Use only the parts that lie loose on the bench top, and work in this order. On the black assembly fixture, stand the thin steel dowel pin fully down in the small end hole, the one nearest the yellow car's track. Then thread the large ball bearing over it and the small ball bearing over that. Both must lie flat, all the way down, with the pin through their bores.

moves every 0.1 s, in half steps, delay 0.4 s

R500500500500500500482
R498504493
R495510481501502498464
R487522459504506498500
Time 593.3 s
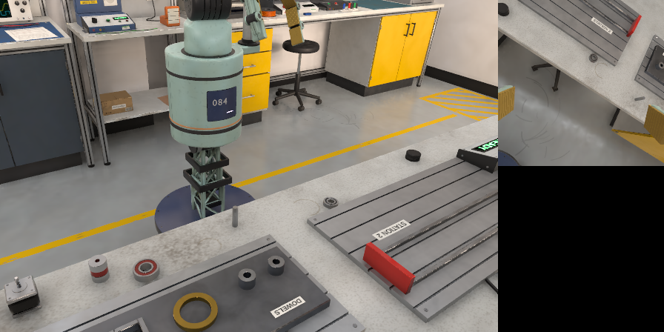C531 R525556494524588459445478420176e478389596

R479534434507510498464
R474544415507514498500
R471550405507516498475
R468550402505516497500
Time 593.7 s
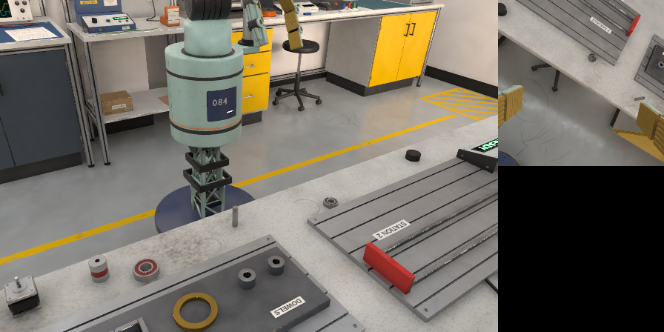C531 R524559490524588460443479421145e479390590

R470550401505516497473
R470550401504516498500
R471548399506516499473
R471546399504516498500
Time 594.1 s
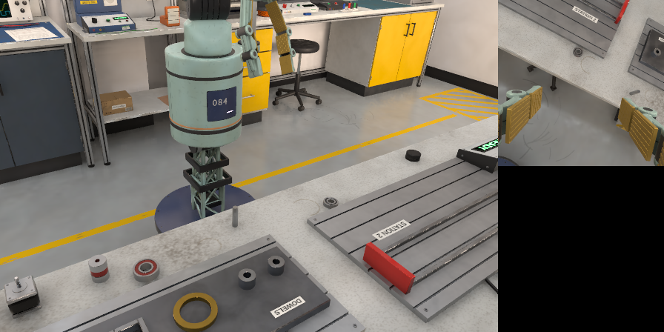C531 R518569471523590463435486425105e482396567

R471546399504516498473
R471548399504516498500
R472548398505516497473
R474552402505518497500
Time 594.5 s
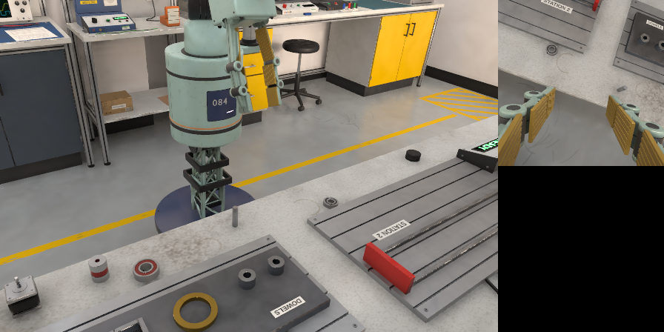C531 R510582448521592467426493433067e482405544

R476558409505518497500
R479570427501514498500
R486582447
R494572469
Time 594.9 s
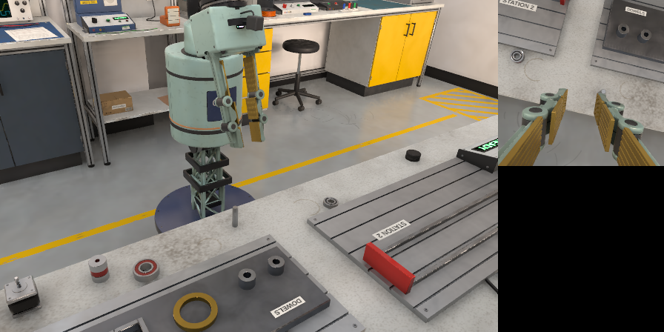C531 R505591429520594471420499441034e480417523

R499552486
R500524497
hold
hold
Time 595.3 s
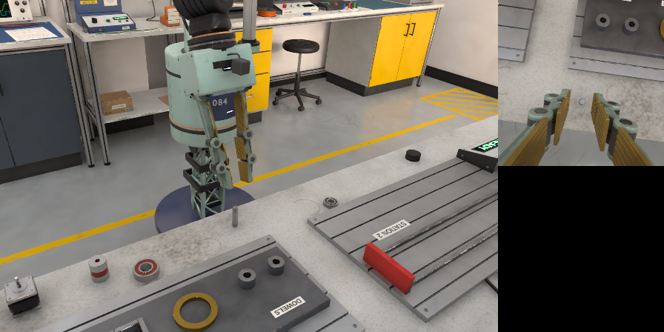C531 R501608418519594472416501445034e479430507

R500498500500500500500
hold
R500504500500500500488
R500512500
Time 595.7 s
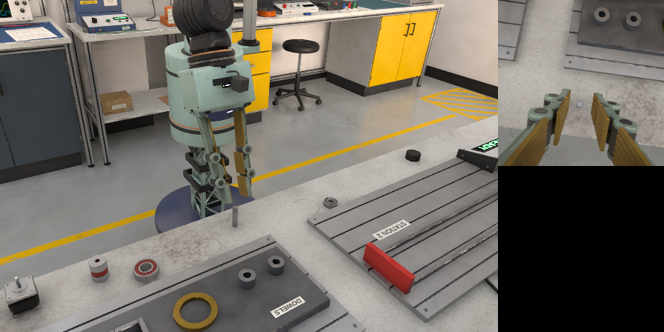C531 R501611417519594470416500445034e479432505

R501524498
R501538498
R502546501
R502542501
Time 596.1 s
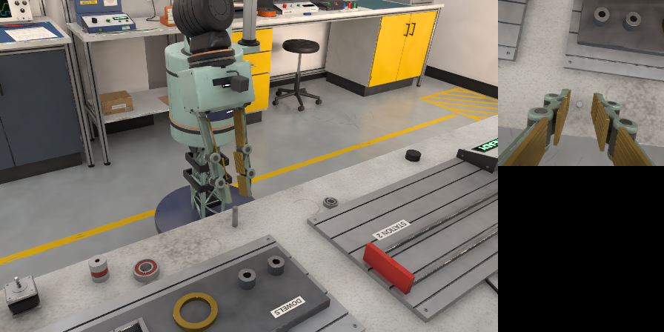C531 R501612417519594471416500445032e479432505

R501528498
R500512500
hold
hold
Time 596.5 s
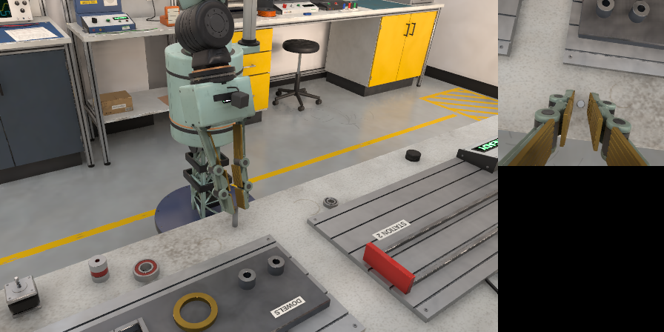C531 R501621417519594471416500445022e480438499

R500500500500500500478
hold
hold
hold
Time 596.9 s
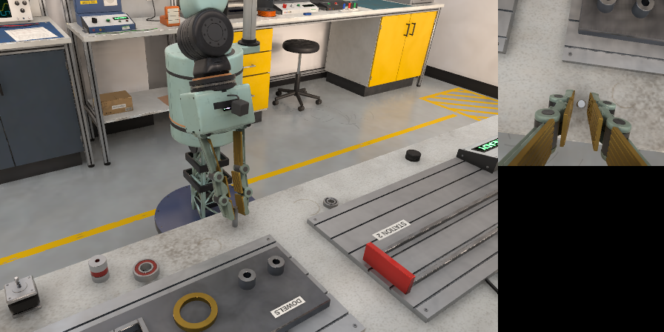C531 R501622417519594470416500446022e480439498

hold
hold
hold
hold
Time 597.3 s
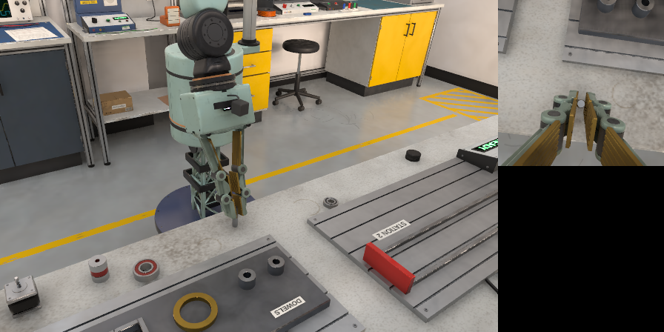C531 R501622417519594471416500446010e480439498

R500486500
R501468498
R503444497
R506428487
R517428463502502501500
R533442434502504501500
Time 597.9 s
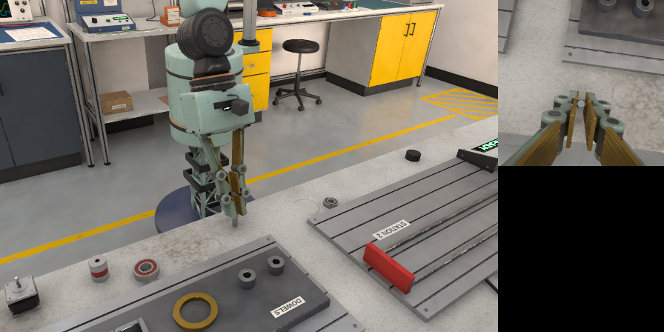C531 R501620417519594470416500446010e480437500

R544468410500504500500
R550486399498504499500
R550498399497506497500
R547504410
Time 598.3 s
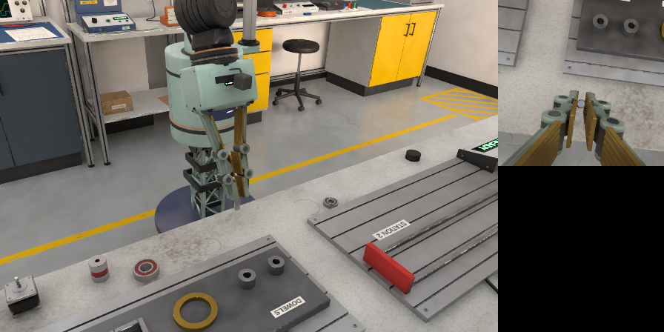C531 R505605409518594471415500447010e482432505

R535510438494504498500
R519520467
R509520489
hold
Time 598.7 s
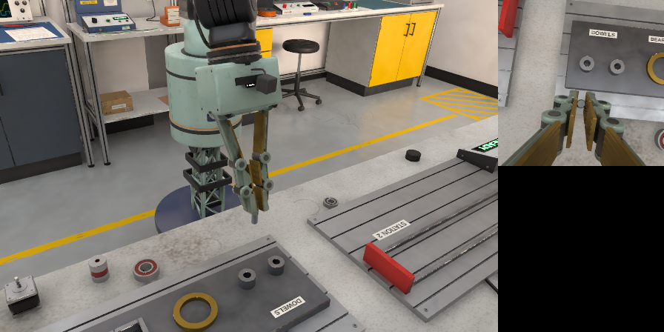C531 R514603390517595473414501449010e488441497

hold
hold
R505502491
R509502482
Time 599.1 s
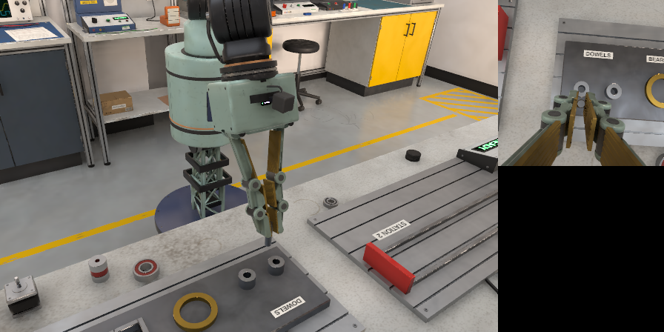C531 R517606385517594470413500450010e489445494

R513506474
R513508474
R511508480
R507506488
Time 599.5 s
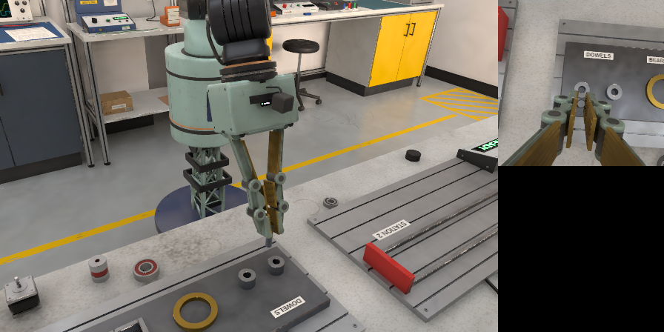C531 R518606383517594470413500450010e490446493

R504506495
R501506498
R500506500
R500506500
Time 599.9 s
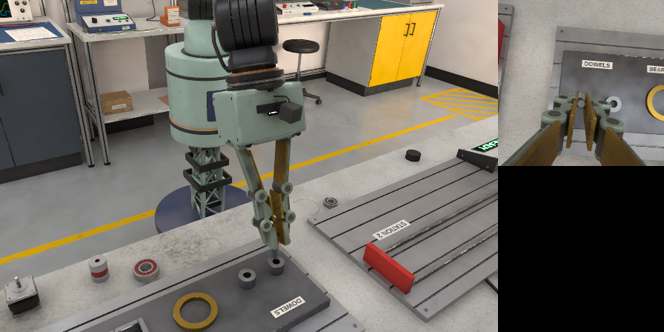C531 R520608379517594470413500450010e491449490

R500510500
R500510500
R500506500
hold
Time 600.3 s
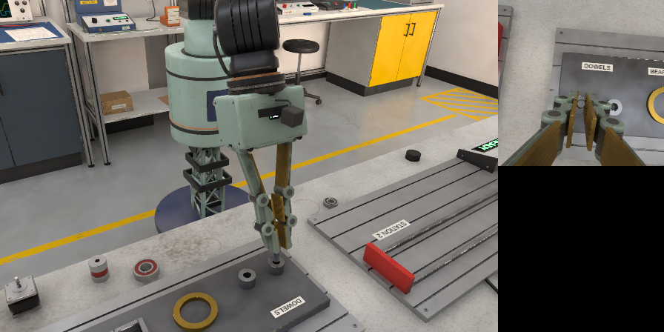C531 R520609379517594470413500450010e491450490

hold
R500506500
R500516500
R500520500
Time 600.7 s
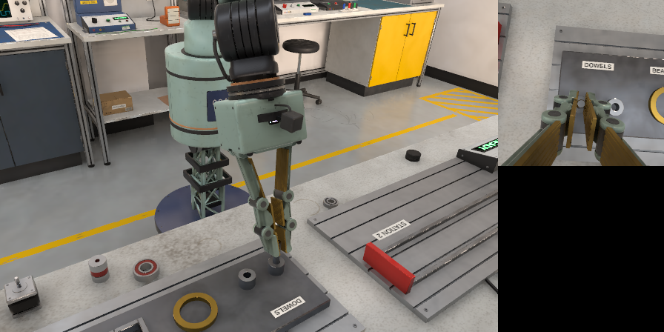C531 R520611379517594470413500450010e491451489

R500516500
R500508500
R500506500500500500518
hold
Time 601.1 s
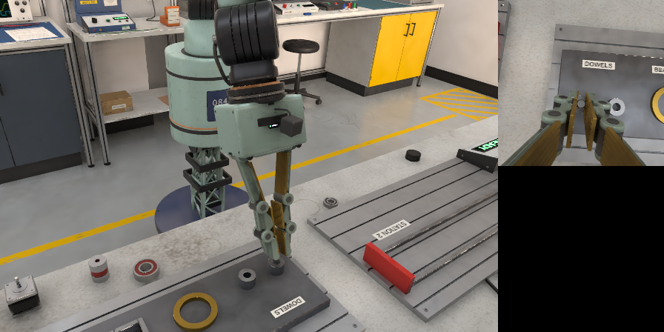C531 R520614379517594470413500450010e491452488

hold
hold
hold
hold
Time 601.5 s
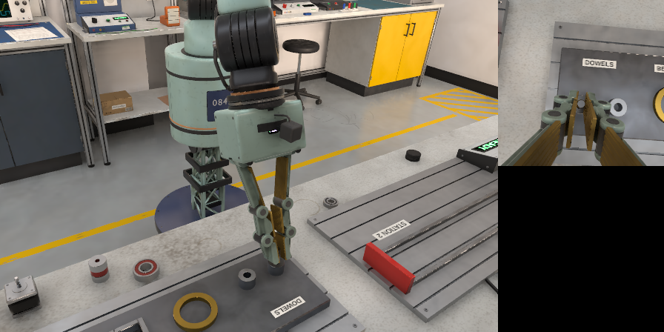C531 R520615379517594470413500450012e491453488

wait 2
R500486500
R497470500
R480446502
R458436502500502500508
R425452504500508500500
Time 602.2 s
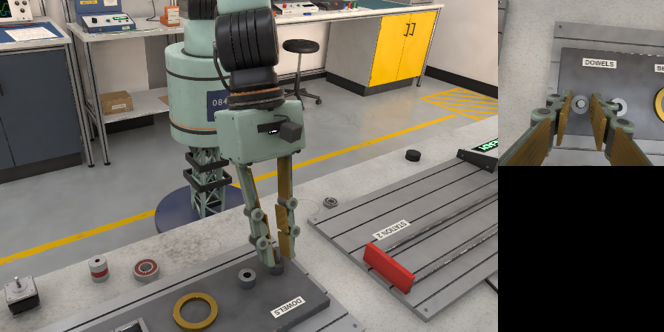C531 R520615379517594470413500450028e491453488

R398480505500514500516
R385500505500514500500
R381500504500514500507
R383498505500514500500
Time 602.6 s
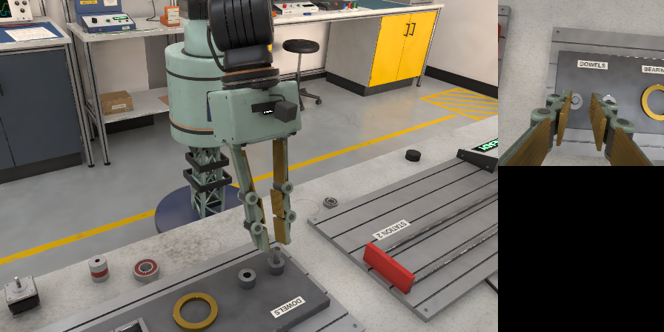C531 R512603379516594469412500453032e486445493

R384502507500514500508
R387512506499516502500
R394526504500516503500
R419554504500512503500
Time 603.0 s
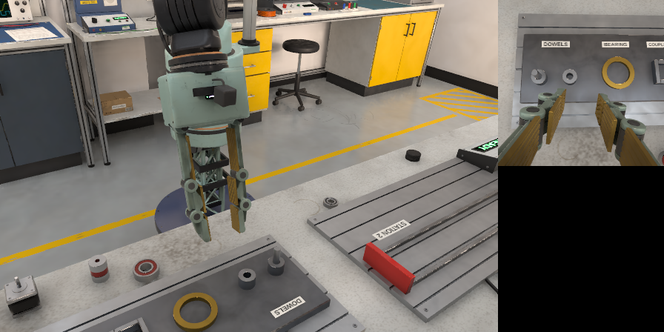C531 R490602380514593467408500461052e473442494

R448572504
R479568501
R493546502
R500518500
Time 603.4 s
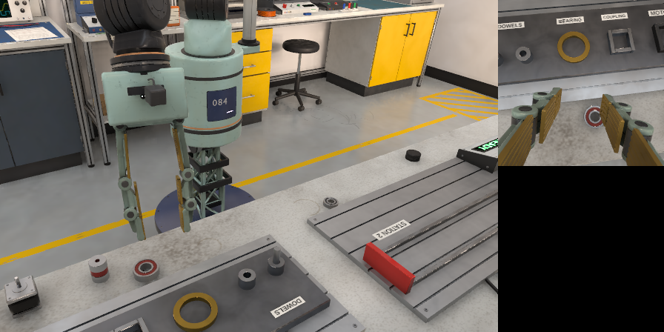C531 R467606382512593465404501471060e461444493

hold
R500500500
hold
R500502500500500500497
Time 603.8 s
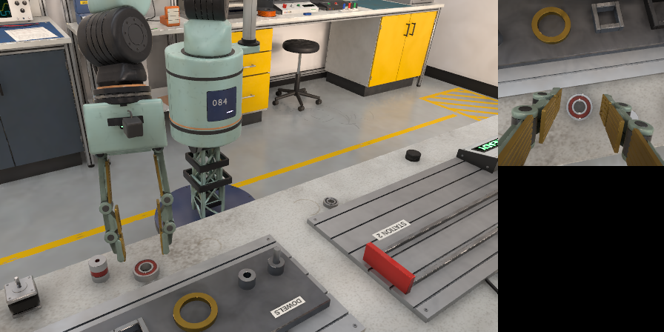C531 R463618382511593465404500472060e460450488

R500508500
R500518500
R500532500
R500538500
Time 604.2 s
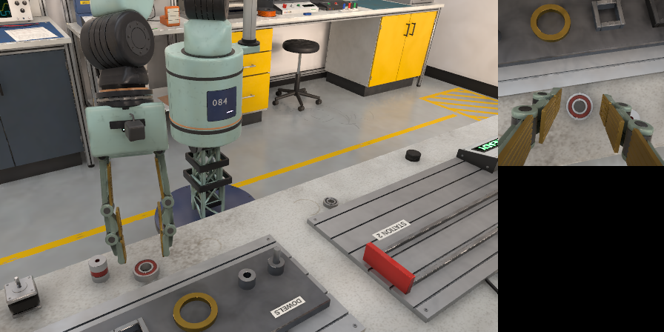C531 R463618382510593465404500472060e460450488

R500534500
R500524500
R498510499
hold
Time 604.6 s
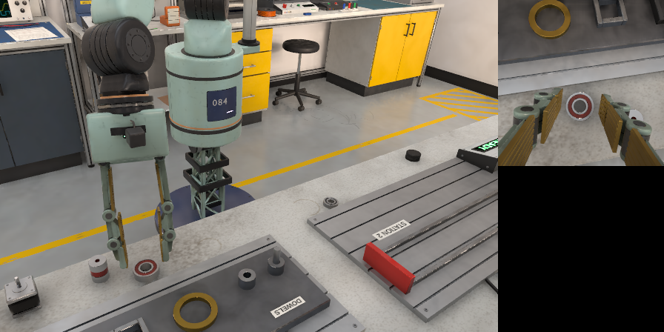C531 R463623382510593465404500472057e460454486

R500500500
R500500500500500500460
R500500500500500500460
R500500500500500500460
